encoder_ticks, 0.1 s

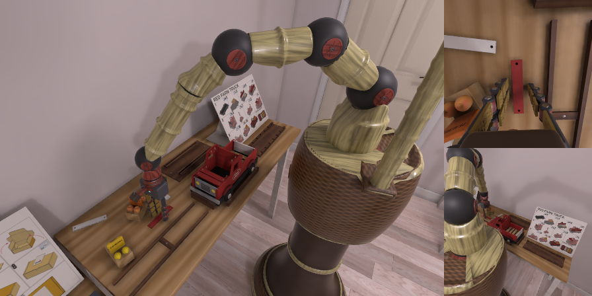R joints -25 54 30 62 0 33 130, 648 282 21, 0 0 -100, -97 26 0, 39. Torso joints 423. Base. Camera 239 781 799, 25 -76 -60, -95 -32 1
1769,2666,2392,2750,2047,2428,3524,39,423,0,0,2048

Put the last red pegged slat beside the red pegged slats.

1769,2666,2392,2750,2047,2428,3525,15,423,0,0,2048
